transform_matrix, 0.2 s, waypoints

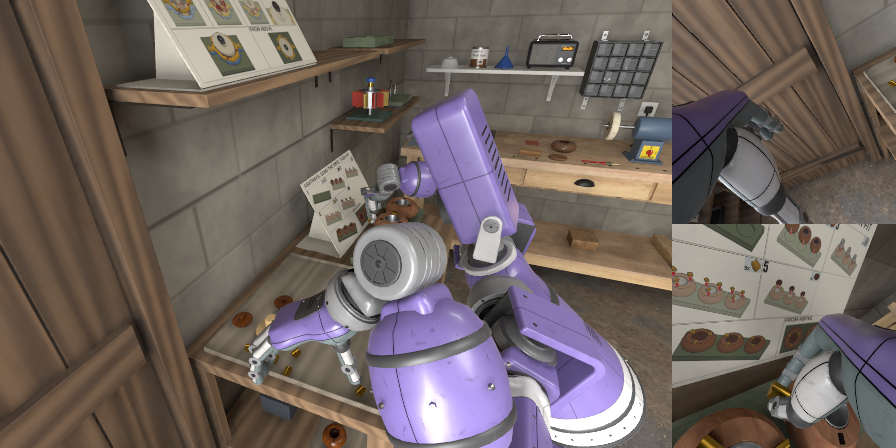R 399 -499 969, 0 0 -100, 46 -89 0, 3, tips 16 34 124, 16 59 125, 7 45 63, -10 43 56. L 369 350 1202, 0 0 -100, -100 0 0, 96, tips 15 12 123, 21 -106 124, 4 -106 125, -13 -107 122. Base. Camera 259 654 1592, 20 -85 -49, -98 -22 -2
right matrix: 0.890 0.456 -0.002 0.399 0.456 -0.890 0.002 -0.499 0.000 -0.003 -1.000 0.969; gripper: 0.003; thumb: 0.016 0.034 0.124; index: 0.016 0.059 0.125; middle: 0.007 0.045 0.063; ring: -0.010 0.043 0.056
left matrix: -0.001 -1.000 0.000 0.369 -1.000 0.001 -0.001 0.350 0.001 0.000 -1.000 1.202; gripper: 0.096; thumb: 0.015 0.012 0.123; index: 0.021 -0.106 0.124; middle: 0.004 -0.106 0.125; ring: -0.013 -0.107 0.122
base: 0.000 0.000 0.000

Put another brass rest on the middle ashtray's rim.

right matrix: 0.925 0.380 0.003 0.381 0.380 -0.925 0.002 -0.548 0.003 0.000 -1.000 0.966; gripper: 0.000; thumb: 0.016 0.043 0.121; index: 0.018 0.050 0.121; ring: -0.010 0.042 0.056
left matrix: -0.001 -1.000 -0.001 0.370 -1.000 0.001 0.000 0.350 0.000 0.001 -1.000 1.202
